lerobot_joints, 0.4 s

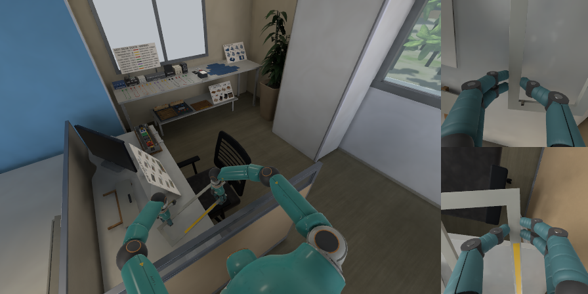R joints 92 35 -99 58 -75 69 24, 567 -157 817, -5 -2 -100, -97 -25 6, 14, tips 0 -16 145, 12 16 146, -12 16 146. L joints 91 33 -98 53 -80 65 -128, 609 165 818, 7 3 -100, -96 -26 -8, 14, tips 0 16 145, 12 -15 146, -12 -15 146. Torso joints 478. Base. Camera 6 150 1815, 65 -38 -66, -53 -85 -3
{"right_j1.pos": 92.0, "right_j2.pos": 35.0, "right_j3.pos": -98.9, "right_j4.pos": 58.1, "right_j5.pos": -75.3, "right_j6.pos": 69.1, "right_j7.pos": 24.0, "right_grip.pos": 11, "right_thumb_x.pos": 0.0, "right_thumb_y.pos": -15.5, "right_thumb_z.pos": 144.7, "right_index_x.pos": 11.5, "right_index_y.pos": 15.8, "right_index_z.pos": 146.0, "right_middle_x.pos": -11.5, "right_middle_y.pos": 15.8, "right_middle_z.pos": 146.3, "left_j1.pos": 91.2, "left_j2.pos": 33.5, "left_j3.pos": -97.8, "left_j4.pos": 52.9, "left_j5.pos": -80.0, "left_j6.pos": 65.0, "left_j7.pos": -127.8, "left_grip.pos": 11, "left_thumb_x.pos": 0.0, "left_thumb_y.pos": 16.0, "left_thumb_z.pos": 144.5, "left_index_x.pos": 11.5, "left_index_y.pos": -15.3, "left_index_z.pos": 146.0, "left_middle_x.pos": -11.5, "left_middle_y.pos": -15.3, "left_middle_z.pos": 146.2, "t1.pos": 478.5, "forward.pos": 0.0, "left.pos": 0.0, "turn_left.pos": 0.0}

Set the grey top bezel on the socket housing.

{"right_j1.pos": 96.7, "right_j2.pos": 39.2, "right_j3.pos": -97.2, "right_j4.pos": 63.0, "right_j5.pos": -73.6, "right_j6.pos": 73.3, "right_j7.pos": 25.3, "right_grip.pos": 0, "right_thumb_x.pos": 0.0, "right_thumb_y.pos": 4.1, "right_thumb_z.pos": 135.1, "right_index_x.pos": 11.5, "right_index_y.pos": 1.1, "right_index_z.pos": 140.3, "right_middle_x.pos": -11.5, "right_middle_y.pos": -0.9, "right_middle_z.pos": 139.4, "left_j1.pos": 96.4, "left_j2.pos": 37.5, "left_j3.pos": -96.6, "left_j4.pos": 58.2, "left_j5.pos": -78.9, "left_j6.pos": 69.9, "left_j7.pos": -126.0, "left_grip.pos": 0, "left_thumb_x.pos": 0.0, "left_thumb_y.pos": -2.7, "left_thumb_z.pos": 135.6, "left_index_x.pos": 11.5, "left_index_y.pos": -0.2, "left_index_z.pos": 139.5, "left_middle_x.pos": -11.5, "left_middle_y.pos": 0.3, "left_middle_z.pos": 140.1, "t1.pos": 478.6, "forward.pos": 0.1, "left.pos": 0.0, "turn_left.pos": 0.0}
